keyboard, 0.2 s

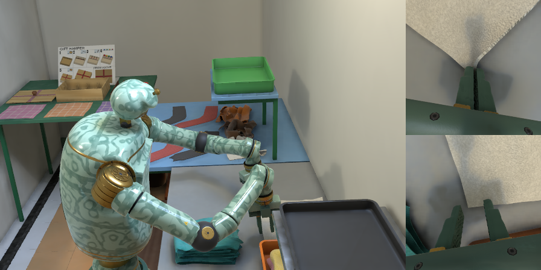R 175 980 1406, 9 100 2, 100 -9 4, 30. L 171 991 1653, 13 99 0, -92 12 -36, 2. Base. Camera 1027, -2 40 92, 100 5 0

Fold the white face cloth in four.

R> f13 w2 L> x2
